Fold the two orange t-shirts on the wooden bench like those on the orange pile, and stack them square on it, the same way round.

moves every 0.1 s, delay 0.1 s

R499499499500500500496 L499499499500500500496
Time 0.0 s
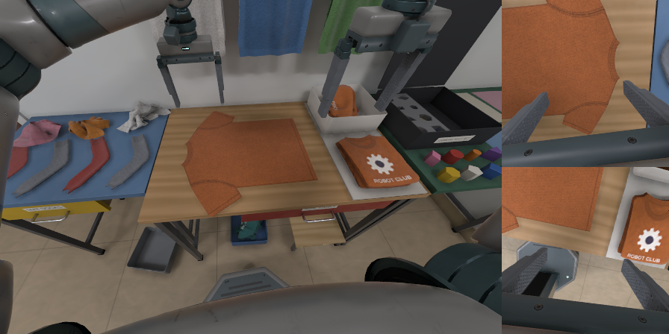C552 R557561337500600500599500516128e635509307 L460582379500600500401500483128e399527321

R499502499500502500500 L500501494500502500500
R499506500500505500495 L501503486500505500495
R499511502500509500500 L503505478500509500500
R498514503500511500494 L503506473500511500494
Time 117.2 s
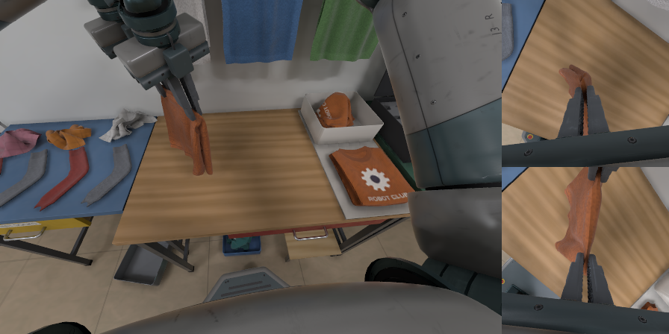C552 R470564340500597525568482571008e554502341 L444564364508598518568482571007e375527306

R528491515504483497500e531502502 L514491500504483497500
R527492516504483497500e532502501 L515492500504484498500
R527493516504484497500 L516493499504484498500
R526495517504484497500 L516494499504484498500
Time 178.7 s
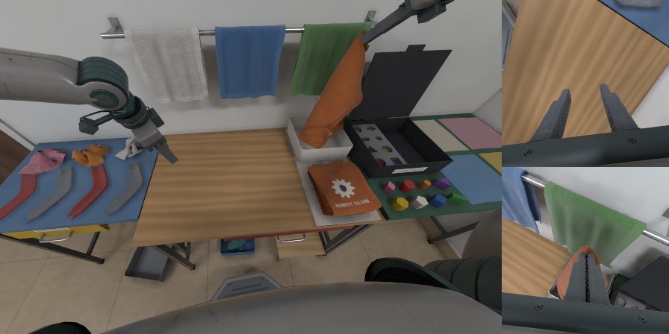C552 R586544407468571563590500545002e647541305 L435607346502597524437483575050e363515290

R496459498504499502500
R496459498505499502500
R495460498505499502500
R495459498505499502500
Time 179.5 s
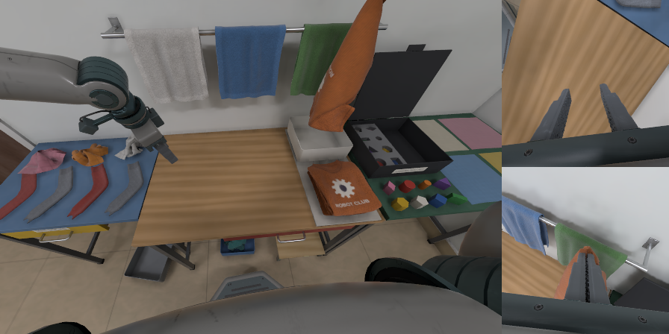C552 R584517407463563569588500547002e643533309 L435607346502597524437483575050e363515290

R493466498505499503500
R493468498506499503500 L499499499500500499500
R493471498506499503500 L499499499501501497500
R492473497506499503500 L499499498502502495500
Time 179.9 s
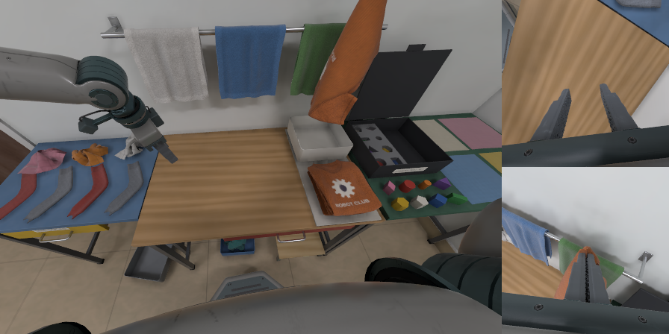C552 R582506407460557572588500548002e641530311 L435607346503597524437483576050e362516290

R492476496505499503500 L499499498503503494500
R491479496505499503500 L498500498503503494500
R491483497506499503500 L499500498503503494500
R490487497506499502500 L499500498502502494500
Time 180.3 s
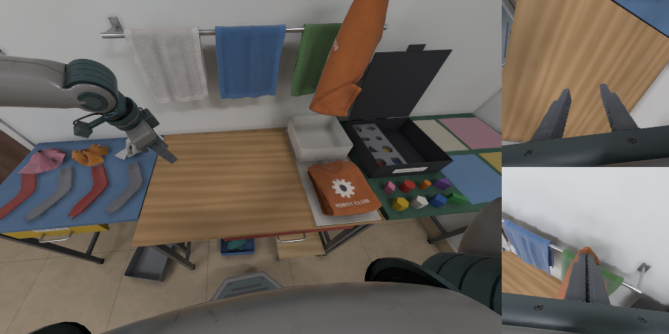C552 R579499406458551575587500549002e641529311 L435607346511596527438485577050e358519285

R489490497505498502500 L499499497502502494500
R487493495503496502500 L499499497502502493500
R481495494502495502500 L498500497503503493500
R475496492501494501500 L498500497503503493500
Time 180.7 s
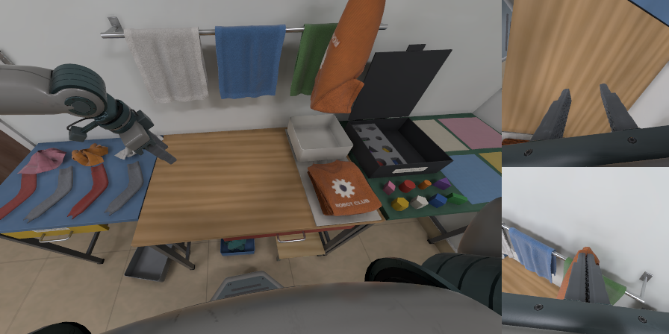C552 R575496405454547575585500552002e641529311 L435607345519594529439488578050e353522281

R468496490501494500500 L497500497503503493500
R466496489501494500500e491494509 L498499497503503494500
R473497491 L498499497
L499499497501501498500
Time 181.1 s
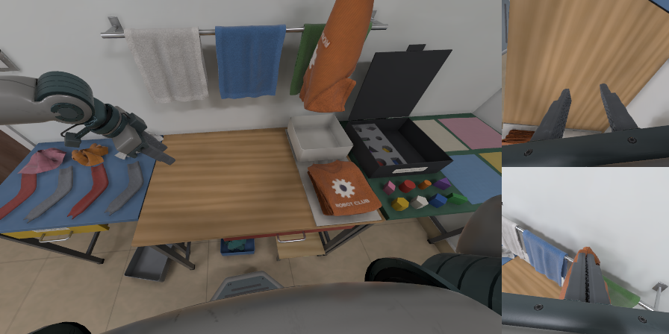C552 R565496403449546573582500557002e639528314 L435607345526591531441490580050e349526275

hold
hold
R501499499
hold
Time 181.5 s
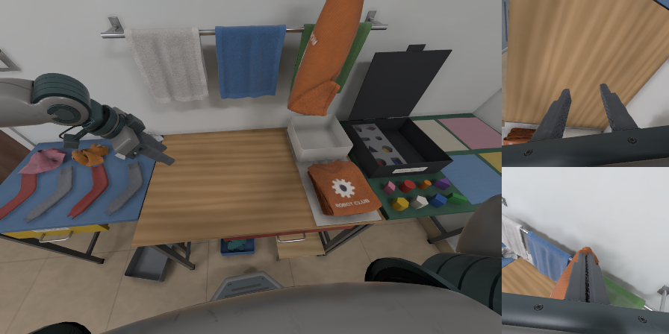C552 R564496402449546573582500558002e638528314 L434607344527591531441490580050e349527275

hold
hold
R497498497
R484498493500498500500 L500500498501501498500
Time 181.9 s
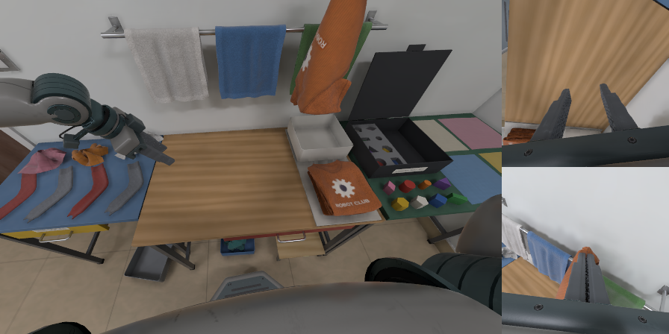C552 R564496402449546573582500558002e638528314 L434607344527591531441490580050e349527275

R469497489500496500500 L499500497502502495500
R455497485500495500500 L498500496502502494500
R449496483501494501500 L496500496503502493500
R448497482501494501500 L497500496503503493500
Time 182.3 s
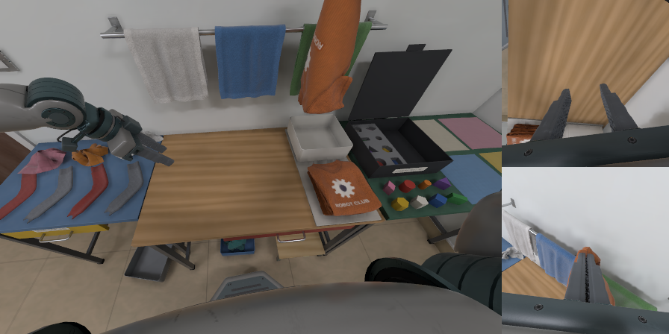C552 R551495399445546570579500561002e634527318 L434607344533589532442492581050e346530271

R451497482501494501500e484494514 L497500495503503493500
R454498483501494501500e484493513 L498500495502503494500
R456497483501494501500e483492513 L498500495502502494500
R459498483501494501500e483494513 L497500495502502494500
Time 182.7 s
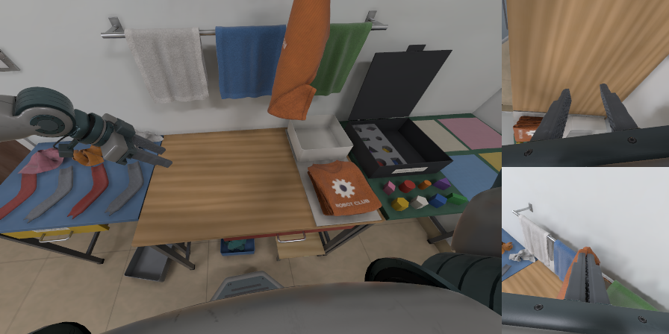C552 R533495393440544566574500567002e629524322 L433608342542584534445494583050e343534265

R462498483500494500500e484495512 L498500495503502493500
R467499483500494500500 L497500495503503494500
R470499483500494500500 L498500495503503494500
R473500483500495500500 L498499495502503494500
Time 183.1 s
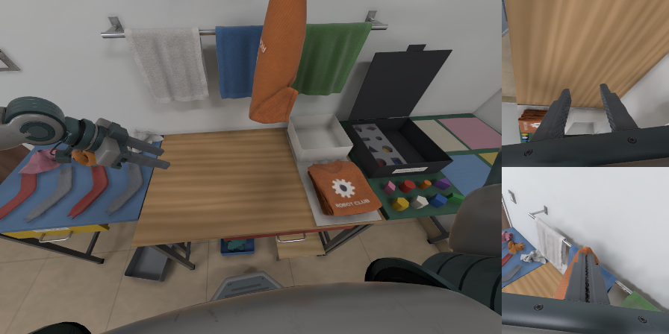C552 R523494388436545563570500572002e625522326 L432608341548581535447495585050e340538259

R475502482500495500500 L498500495502502494500
R477503481500495500500 L498500494502502494500
R477504480500495500500 L498500494503502494500
R478505480500495500500 L498500494502502494500
